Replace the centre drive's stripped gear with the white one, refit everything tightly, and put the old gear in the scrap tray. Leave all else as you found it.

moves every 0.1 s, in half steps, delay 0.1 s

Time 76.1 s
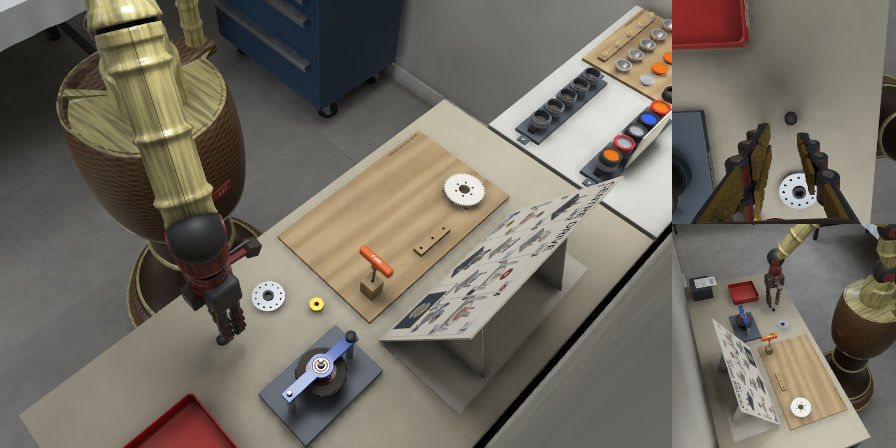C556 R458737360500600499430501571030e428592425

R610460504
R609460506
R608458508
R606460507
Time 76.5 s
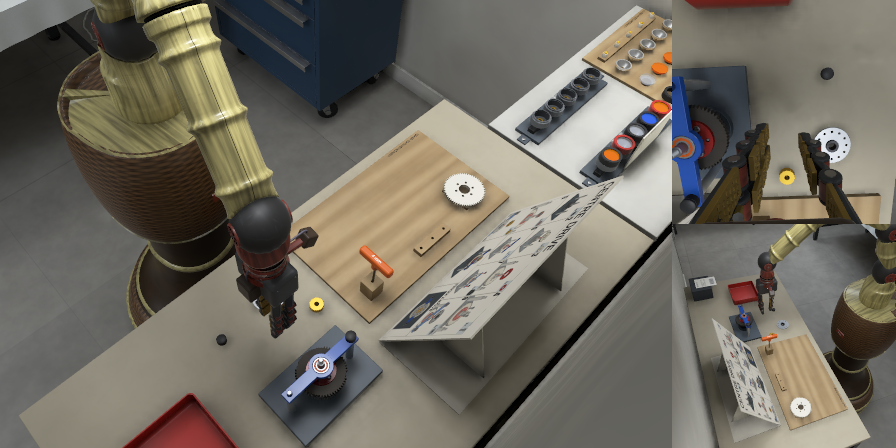C556 R480729360499600500430500571033e437592428

R607460502
R600462491501498498500
R589464477
R568470466
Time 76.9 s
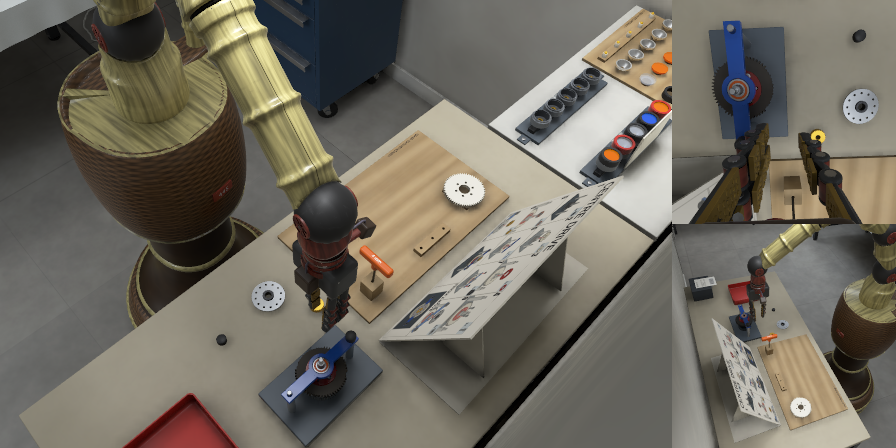C556 R502721359499600500429499571033e447595428

R548478464
R526492474
R511506486
R502508497
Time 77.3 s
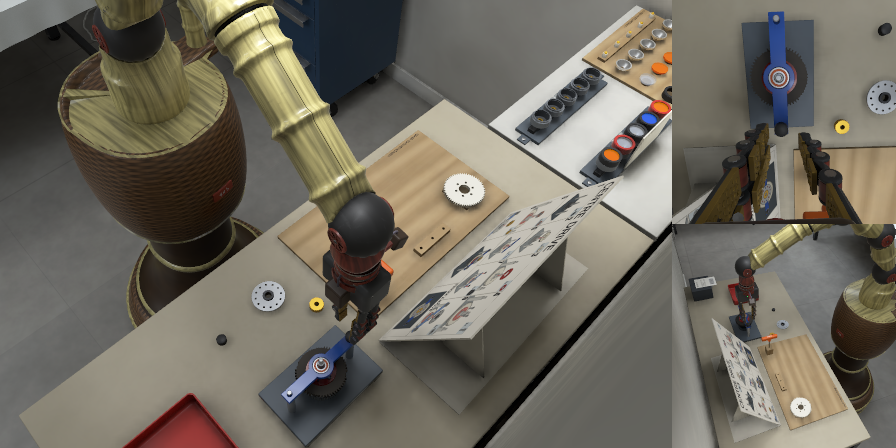C556 R511719353499600500429499571033e452599424

hold
R498496503498500499500
hold
hold
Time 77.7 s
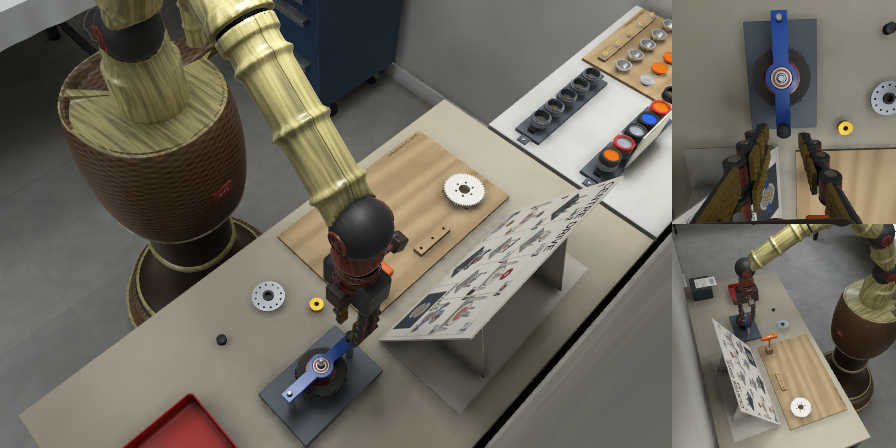C556 R511720352500600500429500571033e453600424

hold
hold
R500498500
R498496499
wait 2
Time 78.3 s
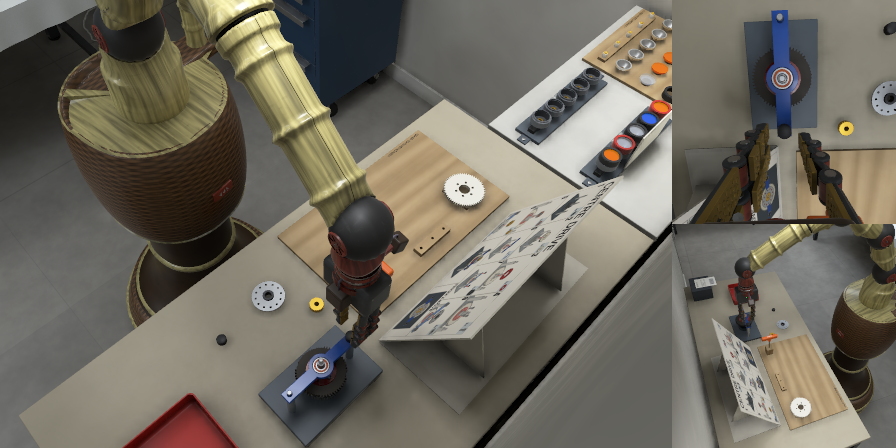C556 R511720352500600500429500571033e453600423

hold
R499508502
R499522502
R498534503
R498534503
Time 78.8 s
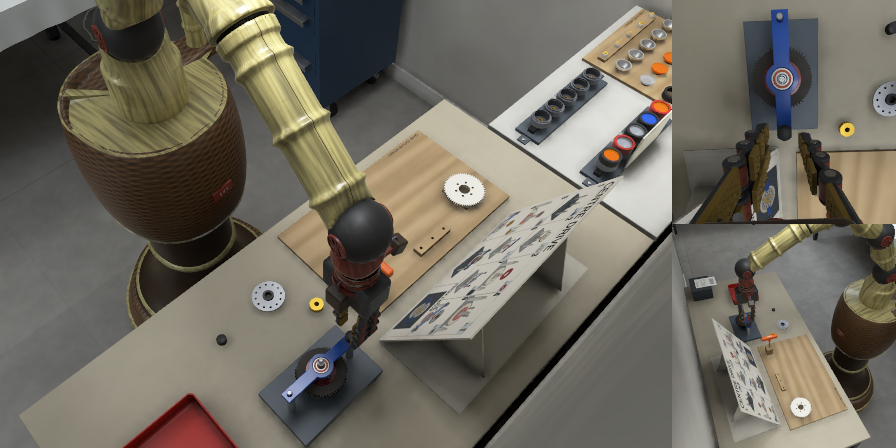C556 R511722352500600500429500571033e453601423

R498528503
R499518502
R499506502
hold
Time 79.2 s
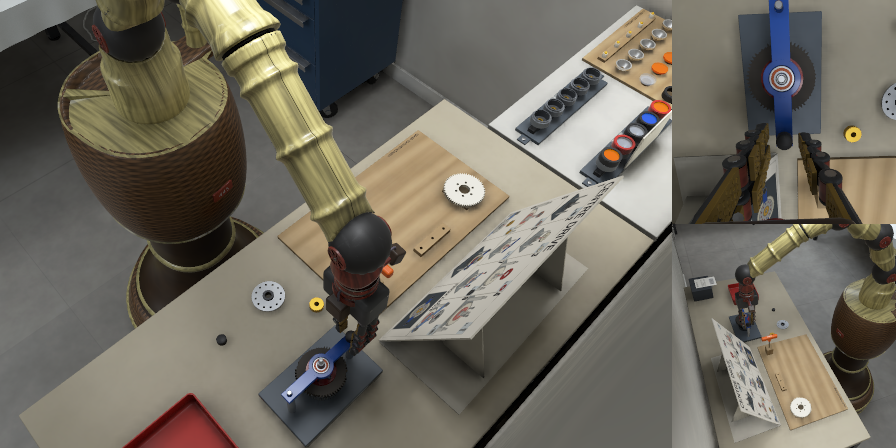C556 R511728352500600500429500571033e455604421

hold
R496496502500500500467
hold
hold
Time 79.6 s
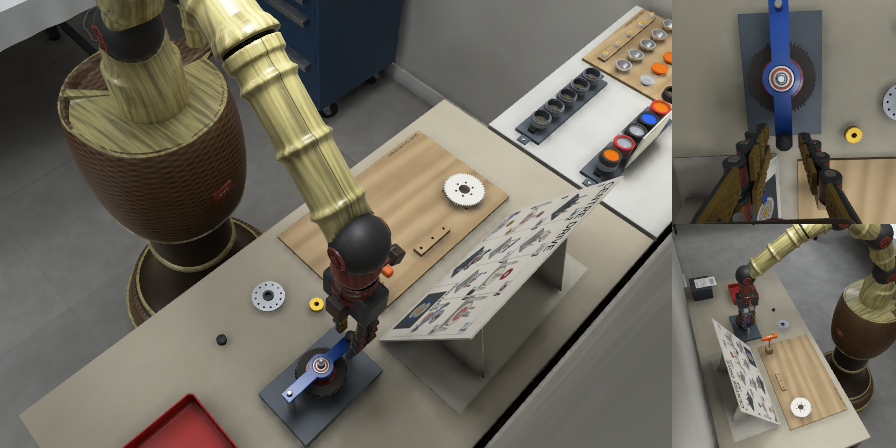C556 R511728352500600500429500571033e455604421

hold
hold
hold
R499496502
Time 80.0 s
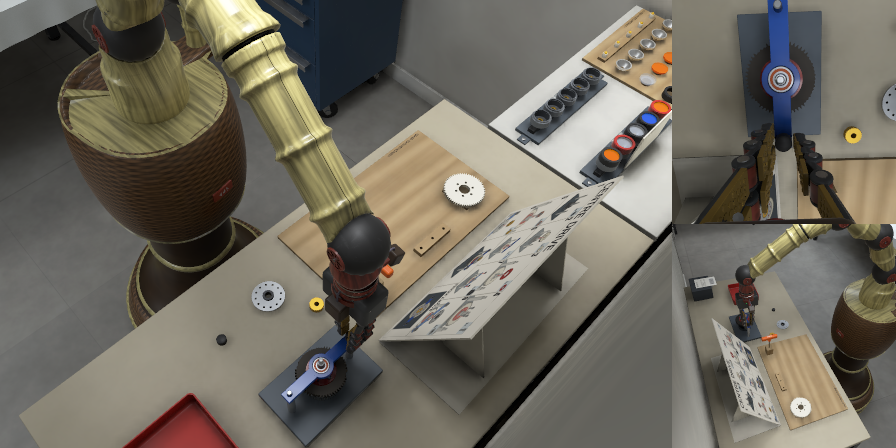C556 R511729352500600500429500571018e454604421

hold
hold
hold
hold
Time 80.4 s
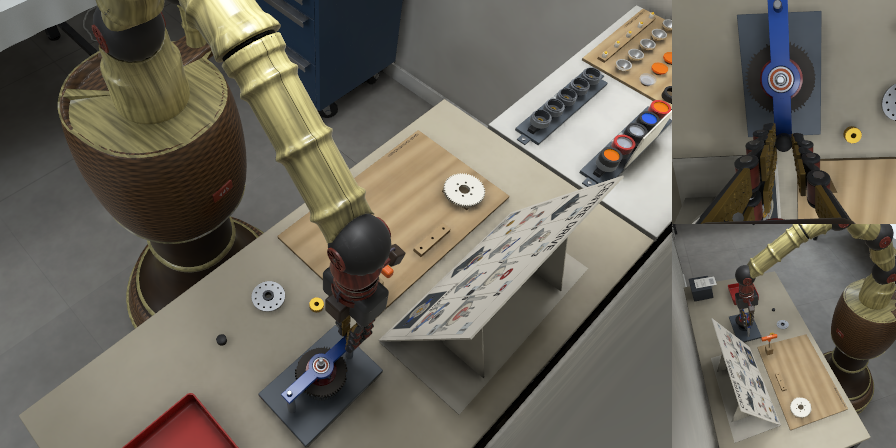C556 R511729352500600500429500571017e455604421

hold
R499480502
R498460503
R485436512
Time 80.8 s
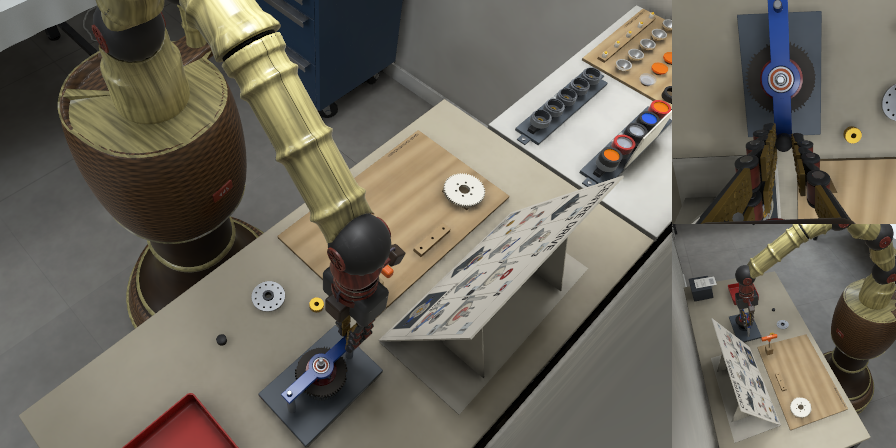C556 R511728352500600500429500571017e454604421

R466432524
R441448543
R424472563
R434492589
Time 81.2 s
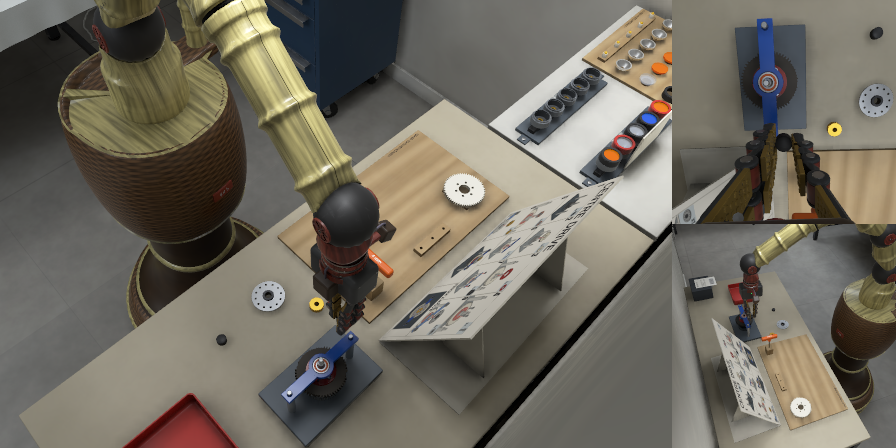C556 R505716356500600499429501571017e448595428

R461494602
R489498613
R509500616502502501500
R518506612
